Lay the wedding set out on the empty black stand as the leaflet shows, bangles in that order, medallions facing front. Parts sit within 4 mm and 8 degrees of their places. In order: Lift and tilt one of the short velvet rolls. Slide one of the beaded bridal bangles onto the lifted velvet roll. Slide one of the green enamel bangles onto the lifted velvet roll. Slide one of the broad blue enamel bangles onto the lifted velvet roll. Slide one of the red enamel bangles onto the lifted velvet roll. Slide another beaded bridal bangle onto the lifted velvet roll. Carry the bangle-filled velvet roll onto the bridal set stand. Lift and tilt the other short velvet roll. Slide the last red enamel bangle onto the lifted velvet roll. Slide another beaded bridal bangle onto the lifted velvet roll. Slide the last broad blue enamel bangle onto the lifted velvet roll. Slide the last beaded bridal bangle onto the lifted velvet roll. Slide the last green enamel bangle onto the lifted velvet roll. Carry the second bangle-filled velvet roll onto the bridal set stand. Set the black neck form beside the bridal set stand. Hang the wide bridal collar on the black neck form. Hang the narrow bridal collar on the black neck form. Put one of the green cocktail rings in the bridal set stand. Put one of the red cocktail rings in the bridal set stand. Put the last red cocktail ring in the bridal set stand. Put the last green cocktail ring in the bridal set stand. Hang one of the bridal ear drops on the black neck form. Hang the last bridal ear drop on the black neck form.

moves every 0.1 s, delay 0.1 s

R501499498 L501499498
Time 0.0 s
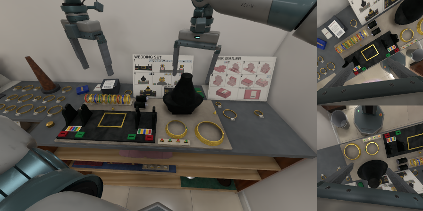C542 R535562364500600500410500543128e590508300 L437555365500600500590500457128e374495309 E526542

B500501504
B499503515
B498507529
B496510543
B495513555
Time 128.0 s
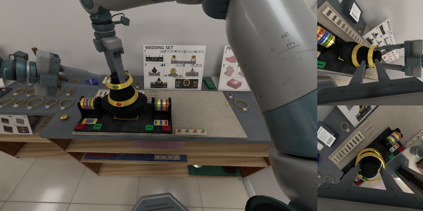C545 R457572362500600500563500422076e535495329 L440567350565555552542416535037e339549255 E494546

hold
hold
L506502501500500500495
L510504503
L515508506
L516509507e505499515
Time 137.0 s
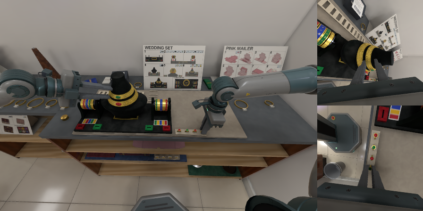C545 R557628331500600500501500600012e638540315 L445584354566554552543416533032e340555261 E494546

R501494499 L497496496
R500487499 L494493493
R495476500 L490489490
R487467500e490479507 L487488488499500500500
R472462501e477473518 L483490486495498501500
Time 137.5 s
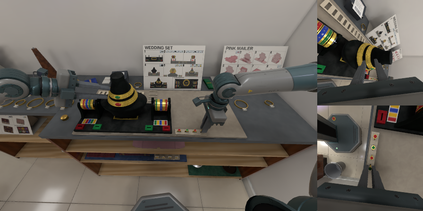C545 R555622331500600500501500600012e637537315 L442582352566554552543416534032e338553257 E494546

R458462502e464470528 L480494484490496503500
R447468503e451473536 L477500483484493505500
R441474503e444477538 L475504482481491506492
R438481503e440481537 L475507482480490507500
R436485503e438485534 L475508482480489507500
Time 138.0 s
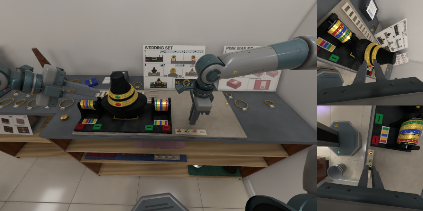C545 R534609332501600500501500600012e617525329 L433582345557569545543428555024e338549253 E494546

R436490503e435489531 L475509481481488508500
R435494503e435493528 L475510481481488508500
R435499503e435497525 L475510481481487509500
R436504503e435500521 L475510482482487509500
R439513503 L475510483483486510500
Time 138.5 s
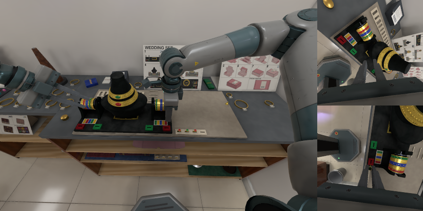C545 R506607334501600499501501600012e589521341 L422586337541585532538452579024e338546255 E494546

R445522503 L476511482483486510500
R459528502 L476511482484485511500
R474530501 L476511482484485511500
R489526500 L476511482485485512500e503492510
R497520500 L477510482486485512500
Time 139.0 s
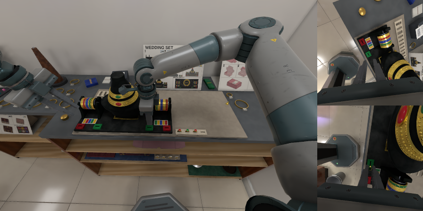C545 R490617335500600499501501600012e571528346 L411591330522596517523478595024e340544258 E494546

R501511499 L476511482487484513500
R501505499 L477511483487485513500
L479510485489486512500
L483507488491489509500
L490504492495493506500
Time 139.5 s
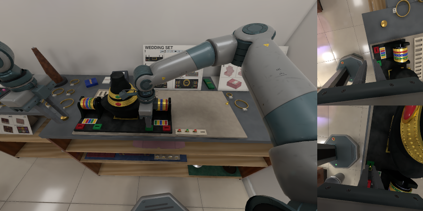C545 R489620335500600500501500600012e571530346 L401596323503600502504498600024e341542262 E494546

hold
hold
hold
hold
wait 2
R502499499 L502498499
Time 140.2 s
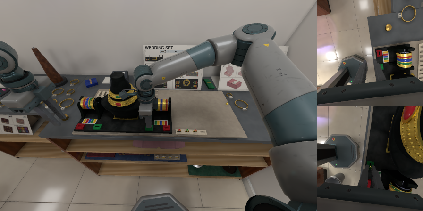C545 R489620335500600500501500600012e571530346 L400597323500600500502500600024e341542263 E494546

hold
hold
L502499499
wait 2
R500501499
R500503499
R499505499
